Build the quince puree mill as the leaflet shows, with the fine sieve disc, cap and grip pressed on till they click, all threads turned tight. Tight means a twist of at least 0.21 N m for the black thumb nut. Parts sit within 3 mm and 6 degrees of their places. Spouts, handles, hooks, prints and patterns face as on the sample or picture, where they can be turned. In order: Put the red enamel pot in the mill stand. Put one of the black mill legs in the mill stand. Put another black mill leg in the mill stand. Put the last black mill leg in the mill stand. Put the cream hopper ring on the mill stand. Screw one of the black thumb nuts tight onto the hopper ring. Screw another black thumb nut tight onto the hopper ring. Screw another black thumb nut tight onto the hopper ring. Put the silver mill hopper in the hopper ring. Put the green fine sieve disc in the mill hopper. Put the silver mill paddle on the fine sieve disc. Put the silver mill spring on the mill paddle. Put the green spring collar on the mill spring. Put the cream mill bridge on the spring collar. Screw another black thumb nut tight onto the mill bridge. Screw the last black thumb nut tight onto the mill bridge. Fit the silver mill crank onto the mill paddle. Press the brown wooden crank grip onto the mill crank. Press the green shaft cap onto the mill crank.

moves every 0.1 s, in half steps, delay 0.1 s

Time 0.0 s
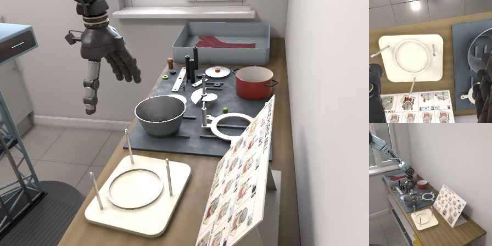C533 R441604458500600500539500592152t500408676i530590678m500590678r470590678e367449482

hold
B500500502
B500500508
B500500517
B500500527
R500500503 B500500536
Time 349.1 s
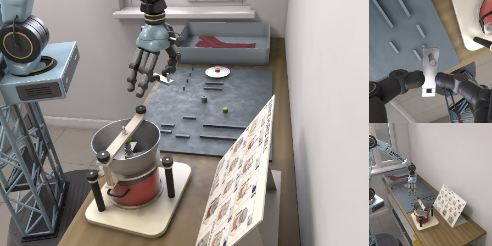C533 R472615492498600499427498431014t500479658i530609670m500517661r470595676e394471532

R473482417498538504500
R473488417500538503500
R472492416500538503500
R470494417498538504500
R472496416498538504500
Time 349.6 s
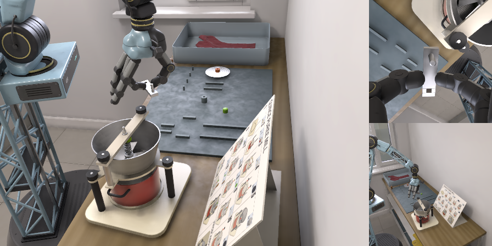C533 R464611471495600501408496460014t500479658i530609670m500517661r470595676e395471528

R472498419498538504500
R473498417497538503500
R472496416497538503500
R470496417498538504500
R472498419498538504500
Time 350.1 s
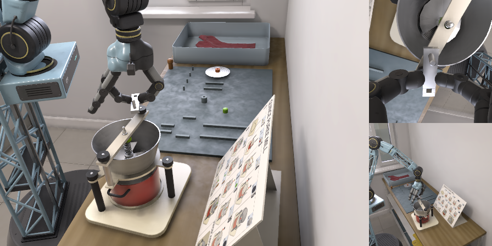C533 R457610449492600502400493494014t500479658i530609670m500517661r470595676e402474522

R473498417497538503500e529518467
R473498420497536503500
R474500424497534503500
R479504439497528503500
R487512461497518503500
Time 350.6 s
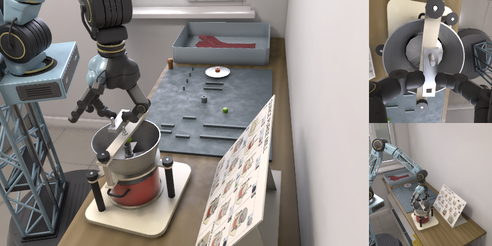C533 R450610429490599503404490526014t500479658i530609670m500517661r470595676e411479514

R491518481
R498514494498502501500
R500504500
hold
hold
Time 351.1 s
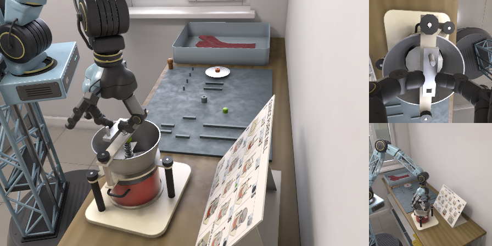C533 R449613425489599503406489532014t500479658i530609670m500517661r470595676e415482511

hold
R501502502500500497500
R503506503499498496500
R501508502499498496500
R501510502
R502510499
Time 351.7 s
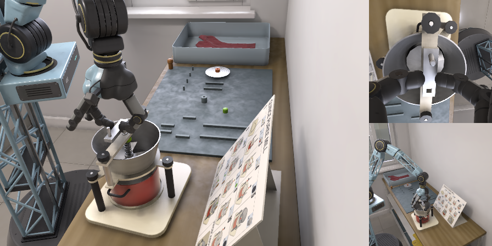C533 R449614426492600502405491531014t500479658i530609670m500517661r470595676e414481511

R500510500
R500510500
R500510500
R500510500
R501510502
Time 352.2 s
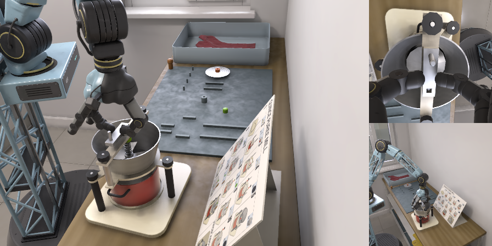C533 R449617425492600502405491531014t500479658i530609670m500517661r470595676e415482510

R501510502
R500510500
R500508500
R498506501
hold
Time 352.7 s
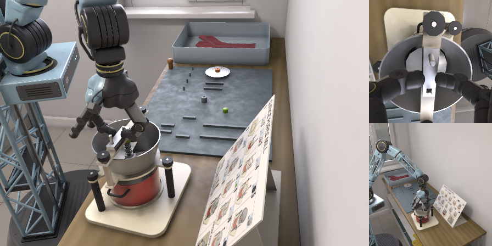C533 R449619425492600502405492531014t500479658i530609670m500517661r470595676e417483510

hold
hold
R500500500500502500500t500505497m500492496
Rt500500499m500499500
Rt500499500m500501500
